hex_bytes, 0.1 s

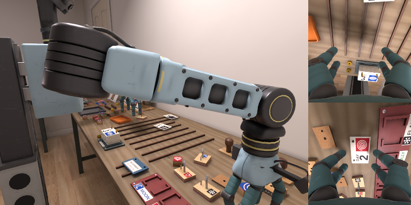R 187 300 310, 0 100 0, -89 0 -45, 57, tips 19 -37 131, 19 37 131, -19 37 131, -19 -37 131. L -126 236 887, -1 100 0, 62 0 -79, 94, tips 18 55 131, 19 -56 131, -19 -55 131, -19 55 131. Base. Camera 357, -1 22 98, 100 4 0

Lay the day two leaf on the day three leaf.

8008008008008008007B78008008008008008008008008008008008008C07CE7F77F98007CE266800800800800800800800800800800800800800800800
